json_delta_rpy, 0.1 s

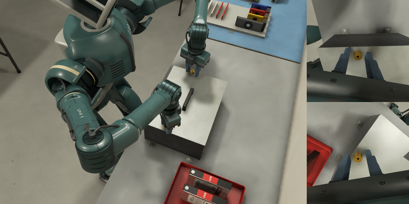R 351 -136 146, -1 0 -100, -72 69 1, 34. L 354 160 146, 0 0 -100, 97 -26 0, 34. Base. Camera 514 -627 1017, -23 54 -81, 92 39 -1

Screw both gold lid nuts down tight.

{"right": {"position": {"x": 0.5, "y": 0.0, "z": 0.3}, "rotation": {"roll": 0.2, "pitch": 0.1, "yaw": 12.7}}, "left": {"position": {"x": 0.1, "y": -0.4, "z": 0.4}, "rotation": {"roll": -0.2, "pitch": 0.3, "yaw": 12.7}}}
